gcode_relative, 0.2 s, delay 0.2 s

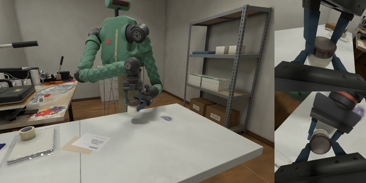R 557 429 861, 0 0 -100, -40 92 0, 65. L 559 429 823, 94 -22 -24, -23 -97 0, 70. Camera 1238 801 1134, -86 -44 -26, -45 89 -2

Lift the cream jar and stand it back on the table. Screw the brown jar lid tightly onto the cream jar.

T1 G91 G1 X0.2 Y-0.4 Z-0.5 A0.4 B0.0 C-14.6 S50.0
T2 G91 G1 X0.0 Y0.0 Z0.0 A0.0 B0.0 C0.0 S56.1
